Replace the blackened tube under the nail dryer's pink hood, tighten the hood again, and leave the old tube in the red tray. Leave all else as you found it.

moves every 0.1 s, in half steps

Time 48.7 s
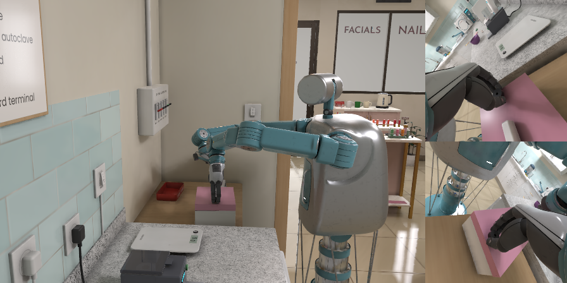C512 R504633657500600499559499419017t515530624i520562625m504563625e548581710 L501633611500600501485499599018t515470624i521438625m504436625e532564577

R499500503501456502500e478488448 L501498497500456500500
R498500501500482500500t501516495i500489496m500493497 L502500499500482500500
Rt500515496
R500500500503500501500
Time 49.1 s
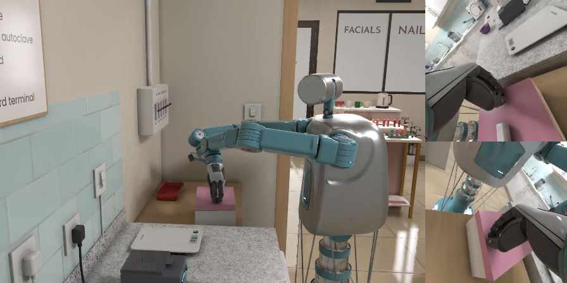C512 R503633657500600499570499428018t515530624i521562625m504563625e546580703 L501633611500600500471500596018t515470624i521438625m504436625e532566579

hold
Rt501518494i499488496
R499500503500502500500t500510497i500493498m500496498 L502500499500504500500t501488497i500507498m500504499
R498500501500506500500t500501500i500499500m500499500 L502500499500508500500t500499500i500501500m500501500
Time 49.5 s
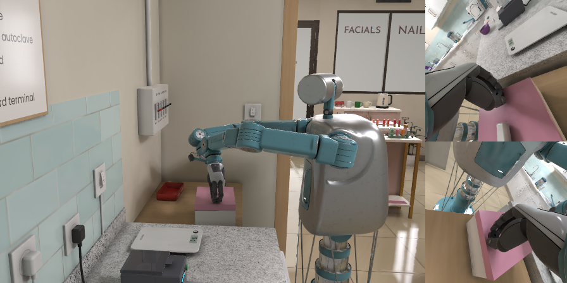C512 R503633657500600500569500428018t515530624i521563625m504564625e546579704 L502633611499600500472500596018t516470624i522438625m504436625e532566579

R500500500500510500500t500499500i500501500m500501500 L502500499502510499500t500501500i500499500m500499500
R499500498500512500500t500498500i500501500m500501500 L500500500502514499500t499501500i500498500m500498500
R499500498500522500500t500498500i500502500m500502500 L500500500500524500500t499501500i500498500m500497500
R499500498500542500500t500497500i500502500m500502500 L501500502500544500500t499502500i500497500m500497500
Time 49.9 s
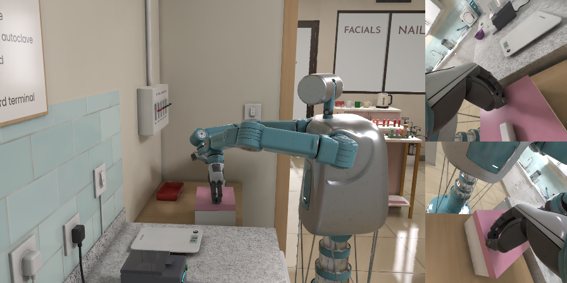C512 R503633657500600500559500419023t515527624i521565626m504566626e547579707 L502633611500600500485500599023t516473625i522436625m504433625e532564578

R502500499500566500500t500494500i500507500m500506500 L501500502500566500500t499506499i500494500m500495500
R502500499500586500500t500495500i500507499e540492587 L501500502500588500500e504464470
R502500499498600501500 L501500502500600500500t500503500i500496500
R502500499498604501500i500502500 L501500502500604500500
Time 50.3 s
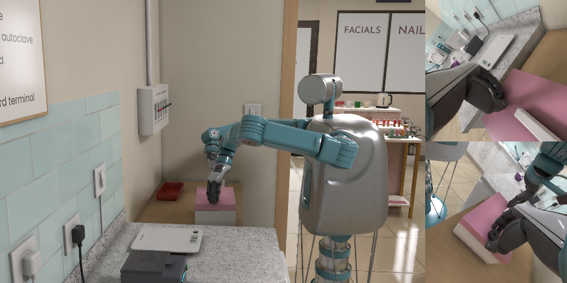C512 R503633657499600501500501400034t515522624i521572625m504571626e554578723 L502633611500600500547500588033t515478624i522430625m504429625e532558571

R501498497498598501500i500500501e539456557 L501500502500598500500
R500498496498586501500 L503500501500586500500e500494434
R501498497497578499500i500499500 L503500501500578500500i499499500
R501500497497574499500e505440497 L502500499500572500500
